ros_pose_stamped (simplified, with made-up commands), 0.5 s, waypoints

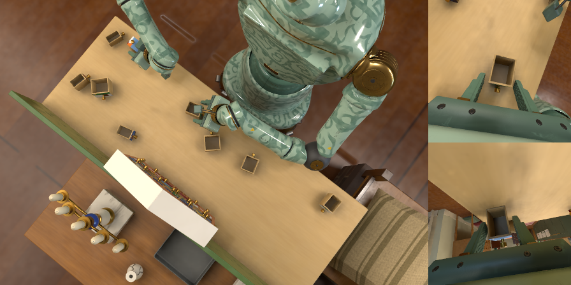R 371 -419 31, -1 -71 -71, 100 0 -1, 51. L 416 -101 34, 15 -53 -83, -96 -27 0, 58. Base. Camera 569 84 1335, -8 -6 -100, -62 79 0
right_pose: {position: {x: 0.3709, y: -0.4192, z: 0.0308}, orientation: {x: 0.653, y: 0.653, z: -0.274, w: 0.268}}
right_gripper: {position: 0.0514}
left_pose: {position: {x: 0.4162, y: -0.1005, z: 0.0340}, orientation: {x: 0.763, y: -0.578, z: 0.231, w: 0.174}}
left_gripper: {position: 0.0585}
base: {forward: 0.0000, left: 0.0000, turn_left: 0.000}

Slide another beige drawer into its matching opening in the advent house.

right_pose: {position: {x: 0.3707, y: -0.4195, z: 0.0336}, orientation: {x: 0.655, y: 0.654, z: -0.267, w: 0.268}}
right_gripper: {position: 0.0000}
left_pose: {position: {x: 0.4163, y: -0.1006, z: 0.0364}, orientation: {x: 0.764, y: -0.576, z: 0.233, w: 0.174}}
left_gripper: {position: 0.0307}
base: {forward: 0.0002, left: 0.0000, turn_left: 0.000}
